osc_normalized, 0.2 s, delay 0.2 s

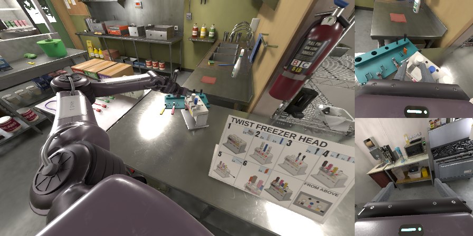R 110 -655 452, 49 -83 -26, -87 -43 -24, 110. L 663 434 195, 81 -9 -58, -1 -99 15, 37. Base. Head 40 44. Camera 116 54 611, 55 47 -69, 65 -76 0

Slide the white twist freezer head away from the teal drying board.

[0.000, 0.000, 0.000, 0.000, 0.000, 0.000, -1.00, -0.044, -0.036, 0.007, 0.079, 0.110, -0.170, 0.33, 0.000, 0.000, 0.000, 0.000, 0.000]
